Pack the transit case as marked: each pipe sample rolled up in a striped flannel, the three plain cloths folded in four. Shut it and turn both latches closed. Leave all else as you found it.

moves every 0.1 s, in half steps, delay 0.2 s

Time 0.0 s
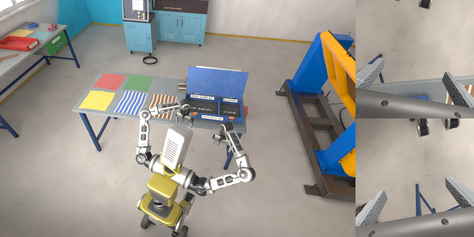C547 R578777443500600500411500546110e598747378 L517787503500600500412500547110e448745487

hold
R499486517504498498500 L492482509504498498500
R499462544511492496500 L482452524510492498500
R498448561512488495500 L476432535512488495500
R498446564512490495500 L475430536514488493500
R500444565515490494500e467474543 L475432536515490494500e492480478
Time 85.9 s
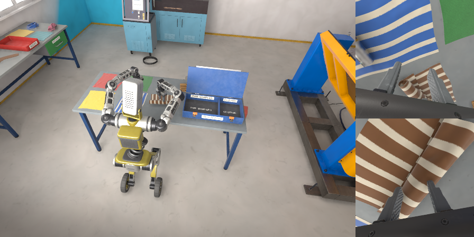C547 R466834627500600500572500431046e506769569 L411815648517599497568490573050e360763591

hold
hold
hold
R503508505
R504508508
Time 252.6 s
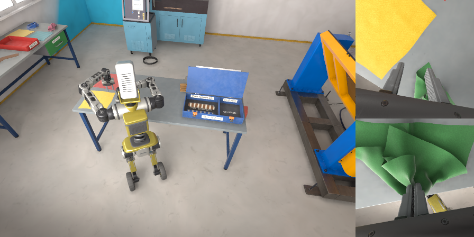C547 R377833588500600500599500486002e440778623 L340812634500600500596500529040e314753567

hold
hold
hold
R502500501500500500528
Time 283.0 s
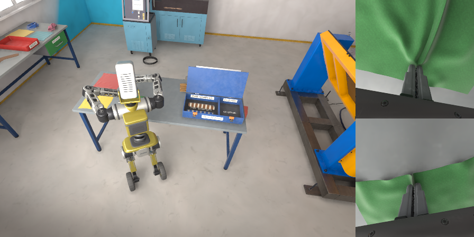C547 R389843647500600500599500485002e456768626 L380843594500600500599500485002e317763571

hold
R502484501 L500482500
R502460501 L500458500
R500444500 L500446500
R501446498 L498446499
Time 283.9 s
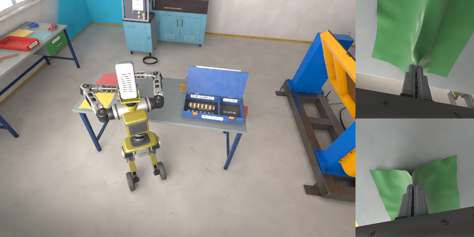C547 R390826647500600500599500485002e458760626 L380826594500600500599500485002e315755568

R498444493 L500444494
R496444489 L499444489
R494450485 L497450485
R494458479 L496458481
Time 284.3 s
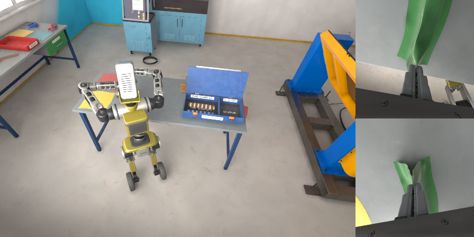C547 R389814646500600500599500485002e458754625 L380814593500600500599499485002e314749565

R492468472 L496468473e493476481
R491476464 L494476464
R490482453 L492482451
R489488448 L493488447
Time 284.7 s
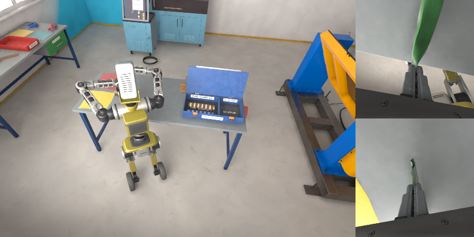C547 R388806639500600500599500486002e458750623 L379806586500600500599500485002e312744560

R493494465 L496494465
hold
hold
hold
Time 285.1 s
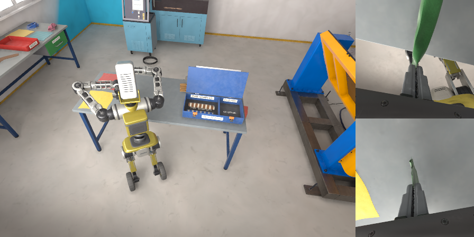C547 R386804632500600500599500486002e458748623 L378804579500600500599500485002e309743557

hold
hold
R512514492 L513514490500498500500
R525528482 L525528482
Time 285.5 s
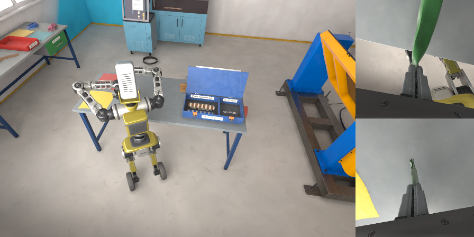C547 R386805632500600500599500485002e458748623 L378804579500600500599500485002e310743557

R534532482500500503500 L533532483500500503500
R534530487500500506500 L534530487500500506500
R533530492499500507500e548508502 L536530491502500507500
R536530494501500508500 L536530494502500507500
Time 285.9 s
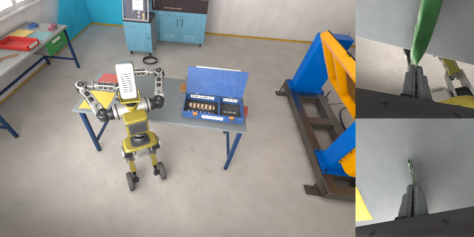C547 R393811629498600500599502485002e466751624 L385811576498600500599502486002e316743563

R535530496502500510500 L535530496502500510500
R532532496501500511500 L534532497501500511500
R532534496501500511500 L534534497501500511500
R532534496501500511500 L532534496502500510500
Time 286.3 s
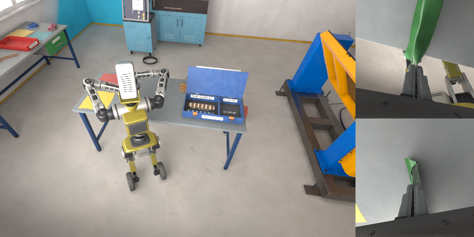C547 R400818628491600501598509485002e477754624 L392818575490600501599510486002e328743572

R531534495501500511500 L531534495504500511500
R529534496501500511500 L531534495502500513500
R531532495501500511500 L529534496501500511500
R532532493501500511500 L531532495501500511500
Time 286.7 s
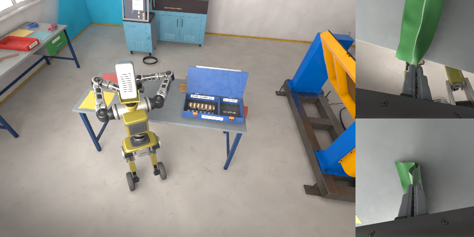C547 R407826627482598502597518486002e488759622 L400826574482598502597519486002e343745579

R531532495502500513500 L532532496502500510500
R532534496502500513500 L532534496504500511500
R532532496501500511500 L532532496502500513500
R534530494502500510500 L534530494501500511500
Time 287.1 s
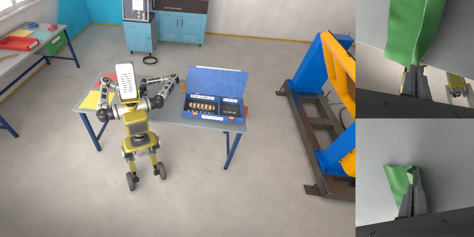C547 R414833626473596504595527486002e499764618 L406833573473596504595527487002e358748582

R536530494502500510500 L536530494501500508500e553538508
R534526494 L535526496500502506500e530574515
R521516497500500503500 L521516497e508564512
L506506500502500501500e502526504
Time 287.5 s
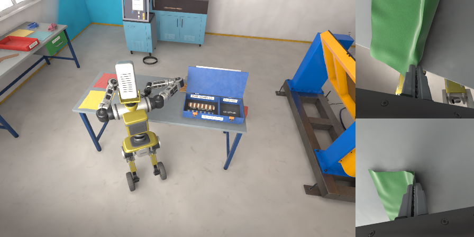C547 R422839624467594505593534486002e509769612 L414839571466594504593534486002e369758585

L500500500
hold
hold
R500498500500500500526 L500500500500500500526
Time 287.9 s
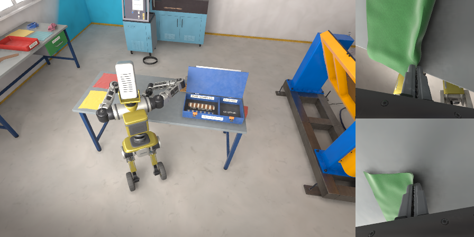C547 R423840624466594505593534486002e510769611 L415840571466594505593535487002e369762585

hold
R500500500
hold
hold
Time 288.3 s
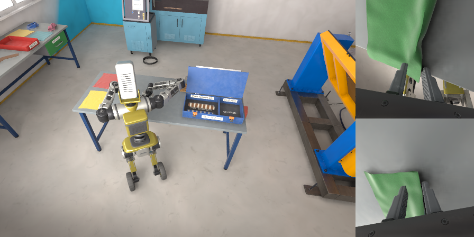C547 R423840624466594505593534486028e510769611 L415840571466594505593535487028e369762585

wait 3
R513468500500502497500 L510468498498500496500
R523434498498502493504e516470484 L519436496499500492504
R518422500498500487500 L515424497500500487500
R506424505499498483504 L504428501499500483504
R495424509498500480500 L489430507496500481500
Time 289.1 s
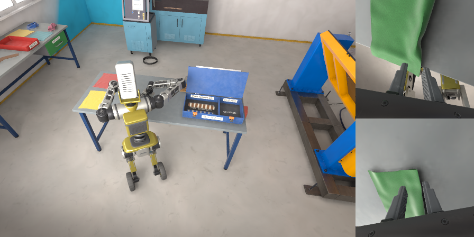C547 R426830624470595504594531485032e512764609 L418831571470595505594530486032e366757585

R487422512497500479504 L479430509496500481504
R479422516497500479500 L468430513496500481500
R472428518496500481500e438448524 L461436515497500482500
R480456512 L473460511499500489500
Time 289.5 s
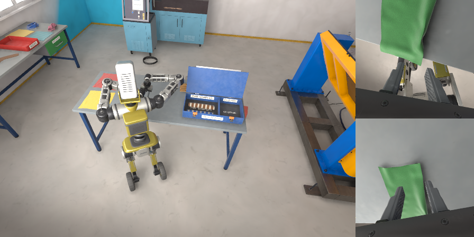C547 R425813626484599503598516485040e503755614 L415815572485599502598516486040e350752583

hold
R502500501500500500500
hold
hold
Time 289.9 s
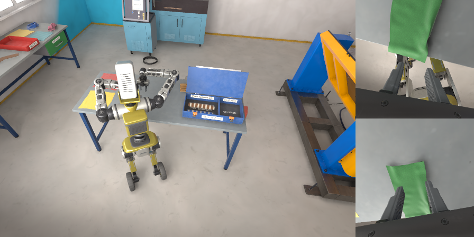C547 R421805628491600501598509485040e497751616 L411808574492600502599508485040e343751581

B499500495
B497500486
B495500476
R501500498 B492500466
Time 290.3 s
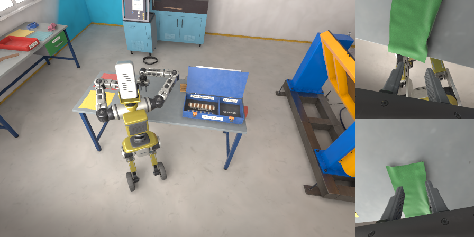C547 R422805628491600501598509484040e499751614 L411808574492600502598509485040e345751582

B490500457
R503500500 B489501449
B488501442
B486501436
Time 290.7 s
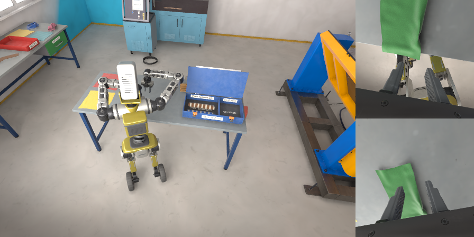C547 R436805623491600502596509473040e512751599 L419808571492600503596509473040e355751587

R501500498 L501500498 B485501431
B484501426
B483501423
B483501422
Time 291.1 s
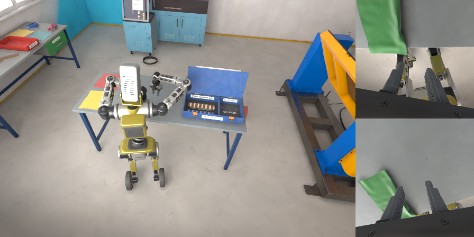C547 R458806611492600504588509454040e528751571 L430808563492600504589509455040e372751592

B483501422
B483501423
B484501425
B485501428
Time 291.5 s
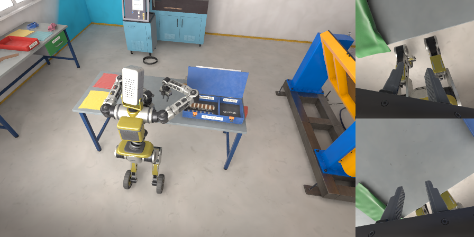C547 R481806591493600506575509434040e539751535 L442808552494600506575509435040e392751594

B485501433
B486501439
B488501446
B490501454
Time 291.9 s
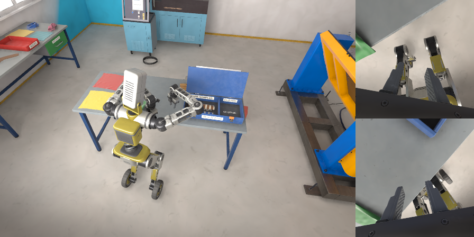C547 R497806569494600507559509420040e541751503 L450808539495600507559509420040e410751591

B492500463
R499500502 B494500472
B496500481
B498500491
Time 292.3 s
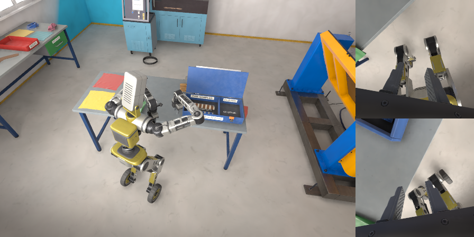C547 R503806554495600508548509413040e539751485 L454808530496600508548509413040e420751588

R499500502 B496500500
B489500509
B478500517
L498498499 B467499524
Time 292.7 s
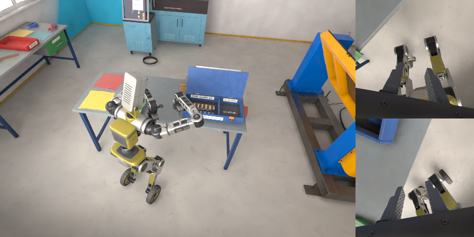C547 R504806552495600508546509412040e538751483 L454808528496600508546509412040e419751586

R498498499 B457499530
B449499535
B443498540
B439497544
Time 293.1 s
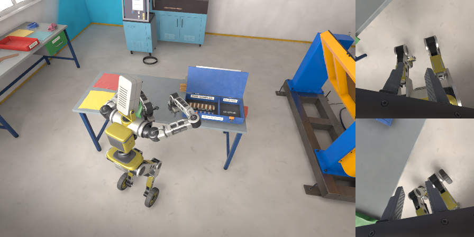C547 R490806545495600507553509416040e529751478 L442808518495600507553509416040e401751570

R500500500 L500500500 B436497546
B435497547
B435497547
L500500500 B437497546
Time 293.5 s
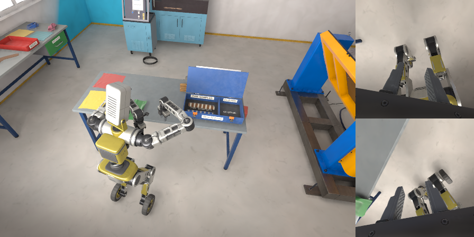C547 R469806531494600507564509424040e516751470 L425808497495600507564509424040e377751543

B441498543
B446498539
B453498534
B462499528
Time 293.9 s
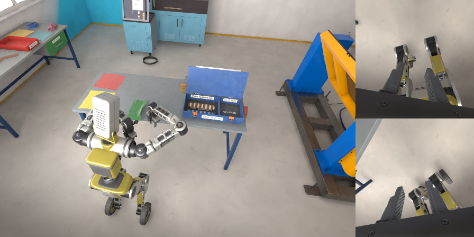C547 R450805514493600506574509433040e506751461 L411808474494600506574509434040e357751514

B471500521
B481500514
R503500500 B492500506
hold
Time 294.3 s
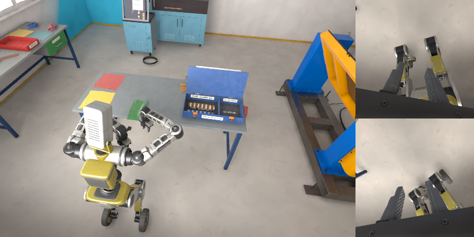C547 R440805503493600505579509439040e500751455 L404808461493600506579509440040e349751498

R500502503
hold
L501500498
hold
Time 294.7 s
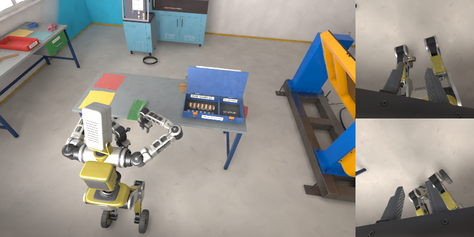C547 R440806502493600505579509440040e501751455 L404808460493600505580509440040e349751498

hold
hold
R499500507503506505500 L481500523499488492500
R498500514508514512503 L460500547497476485503
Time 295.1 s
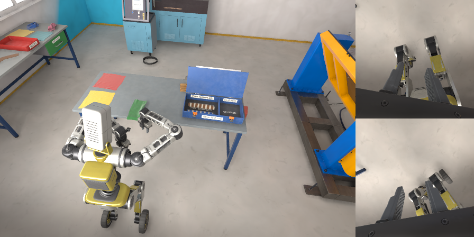C547 R440806502493600505579509440040e501751455 L404808460493600505580509440040e349751498

R496502517510516513500 L452502557497472482500
R494502516510516513503 L455502553499474483500
R494502516510516513500 L459502552499474483500
R496504517510516513500 L460502553497472482500
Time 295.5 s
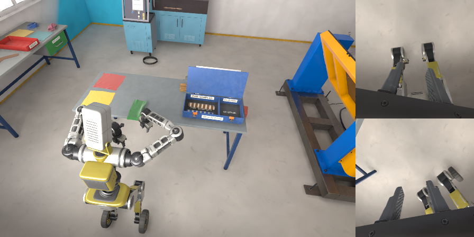C547 R439806505484598513571520432044e503753452 L395808471505600504590497456043e328754501

R496506517510516513500 L462502554497472482500
R494506519510514513503 L463502553499472483504
R493506518510514513500 L466502550499474483500
R493506518510516513500 L469502549499474483500
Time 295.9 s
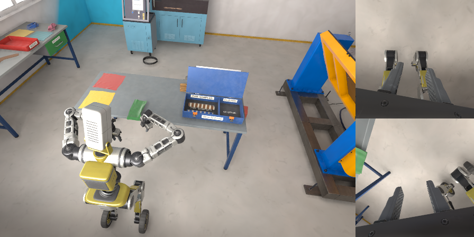C547 R438807509476595522559532426047e505755450 L386809483518598504596483477047e307760498

R494508519510516513500 L470504551499472483500
R493508520510516513503 L473504551499472483500
R490508521510516513500 L474504549497472482500
R492510519508516512500 L474504549497472482503
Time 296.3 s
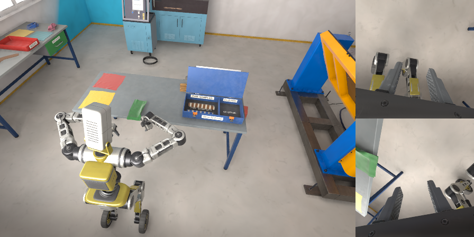C547 R436808514470590532546543423050e507758448 L380809494530595508595470497047e292765492

R493510520508516512500 L476506547499474483500
R493510520510516513503 L478506547499474483503
R490510521510514513500 L481504547499472483500
R490510521510514513500 L483504545499472483500
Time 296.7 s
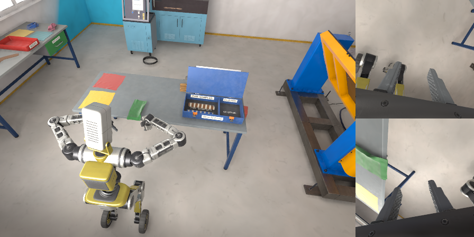C547 R434811518466584542532552421053e507761448 L375811504541590513589457517051e282770484

R490512521510516513500 L485506545497472482500
R490510521510516513503 L487508544498472480500
R490512521510516513500 L488508542499474483500
R492512522510516513500e498508506 L491506542499474483504
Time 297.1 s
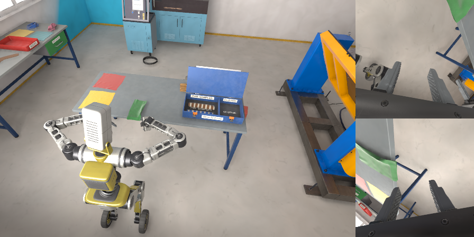C547 R432813523463577552517561422056e507763448 L371812515549584522576446536051e276773479

R492512522510516513500 L494506542497472482500e488502487
R489510522510516513503e500510506 L495508540497472482500e492504491
R489512522510514513500e495522512 L496508541499472483500
R491514523511514512500 L498508540500472482500
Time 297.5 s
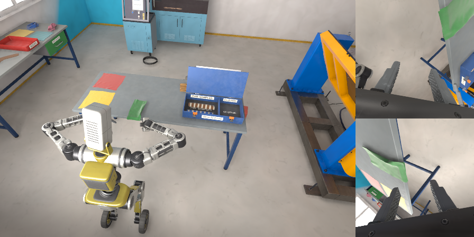C547 R430816528463569562500567426059e507766450 L369813524555578531559438552055e274775477

R492514522514512509500 L502510538500474482500
R490514521516508506503e495554506 L503510537497474482504e503510503
R491514523518504500500e493564505 L504508535497472482500e506516505
R491518523521502497500e490560505 L507510535499472483503
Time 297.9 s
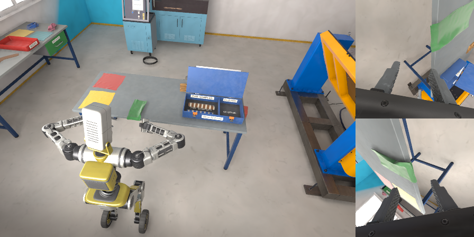C547 R428819533464560572490574433062e506775452 L370816532558570542538432563057e274777476

R487518525524500497500e488558505 L508510533499472483500
R485520524524500497500e485562503 L511510530499474483500
R487516518518500497500e485566496 L511510525505484488500
R488512514513500498503e482576487 L507508519512494495500
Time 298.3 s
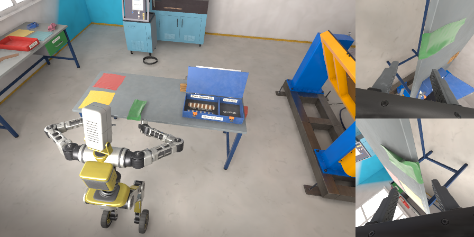C547 R425823538466548581491584447062e503788453 L372818540557563553515429569060e276782478

R483508511513498498500e468600479 L507506516514498496500
R488508511513500498500e453624463 L508506515515500497503
R488510514513500498500e426644451 L510512516518500497500
R494516516514502499500e396648441 L510516519518498497500e510540498
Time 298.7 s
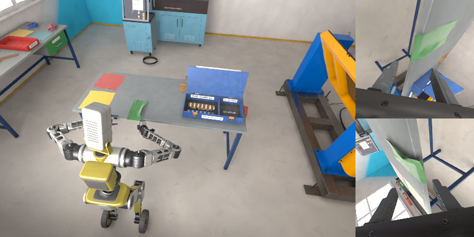C547 R422825541466541585493589455065e496809449 L373819544557556560510422562060e277786478

R497520516514504499500e374630438 L512518520518500497500e512548495
R496522517515502497500e366600445 L513522522521500497500e515556492
R490524521518502497500e377570456 L516526521525500495500e521570484
R488524521518502497503e402542470 L519528521527500496504e533600470
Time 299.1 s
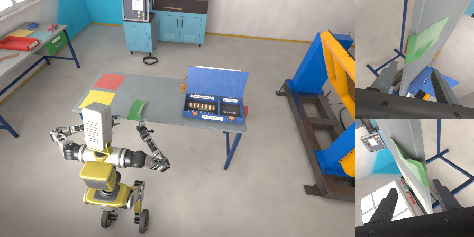C547 R421829545467532589494593464065e471837436 L376823548558545568508414550063e280796478

R487520518515502497500e433524483 L520528520524500497500e550626450
R487518515515502497500e457512489 L513528519521498497500e563628438
R487518515515500497500e471508494 L510530519521498497500e570608436
R483522520515500497500e474504499 L516536521525498495500e581594438
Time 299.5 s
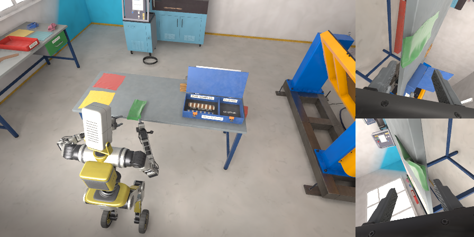C547 R418834549469522592496597476068e455843432 L380830553560530574506406534067e290820468

R481528523520502498500e473504504 L525546523531498495503e589578444
R478532526524500497500e475502508 L529550525532498496500e583556460
R479532524522500495500 L530546523532498496500
R487520515513502498500 L522530514521498497500
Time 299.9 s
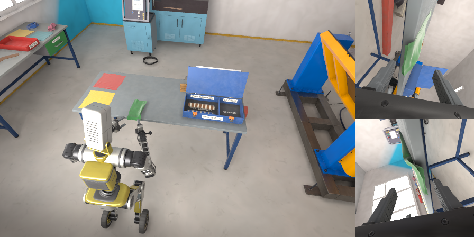C547 R414840554469509595498600490068e450844432 L385839558560512579502401513070e308837457

R495508506506500500500
L501500498501500498500
hold
L502500501500500500500
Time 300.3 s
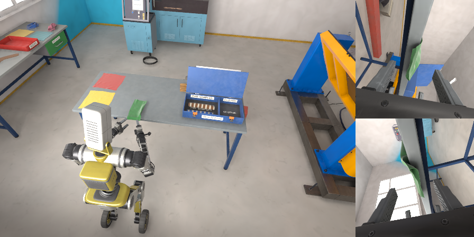C547 R412843556469503595499600497068e449843434 L387843560559503581500400503070e314839456

hold
R502500513 L504498514
R504498529 L508498531500500500497
R505498538 L512498539
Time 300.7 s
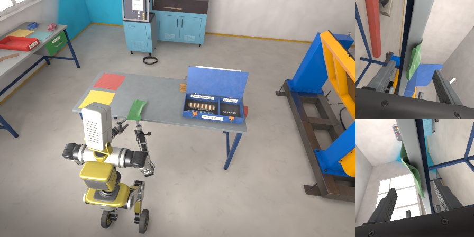C547 R412843557469503595499600497068e449843435 L388843561559503581500400503070e314839457

R503498539498500499497e492488535 L510498537
R503498539 L510498537
R503498537 L510498537
R505500525500502500500 L508498525
